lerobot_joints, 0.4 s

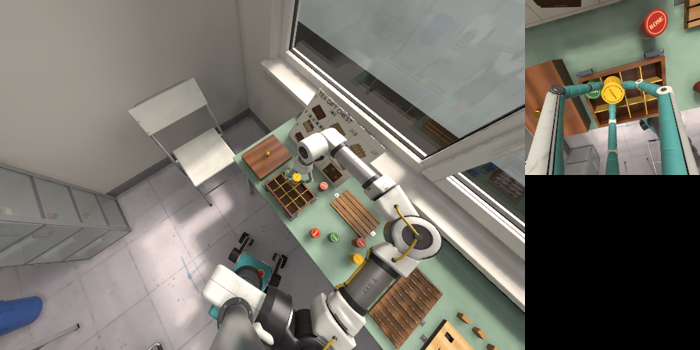R joints 126 19 -109 84 -69 81 39, 599 26 95, 0 0 -100, -93 -37 0, 38, tips 0 -25 199, 22 13 199, -22 13 199. Torso joints 162. Base. Camera 259 23 908, 31 18 -93, 49 -87 0
{"j1.pos": 126.1, "j2.pos": 18.8, "j3.pos": -108.6, "j4.pos": 83.8, "j5.pos": -69.0, "j6.pos": 81.3, "j7.pos": 38.8, "grip.pos": 22, "thumb_x.pos": 0.0, "thumb_y.pos": -24.8, "thumb_z.pos": 198.7, "index_x.pos": 22.4, "index_y.pos": 13.3, "index_z.pos": 198.7, "middle_x.pos": -21.9, "middle_y.pos": 12.7, "middle_z.pos": 199.0, "t1.pos": 162.1, "forward.pos": 0.0, "left.pos": 0.0, "turn_left.pos": 0.0}

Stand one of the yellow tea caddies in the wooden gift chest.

{"j1.pos": 124.0, "j2.pos": 18.4, "j3.pos": -111.2, "j4.pos": 84.9, "j5.pos": -70.7, "j6.pos": 77.2, "j7.pos": 39.6, "grip.pos": 13, "thumb_x.pos": 0.0, "thumb_y.pos": -20.3, "thumb_z.pos": 197.7, "index_x.pos": 16.5, "index_y.pos": 9.7, "index_z.pos": 197.3, "middle_x.pos": -16.3, "middle_y.pos": 9.2, "middle_z.pos": 197.5, "t1.pos": 160.6, "forward.pos": 0.1, "left.pos": 0.1, "turn_left.pos": 0.0}
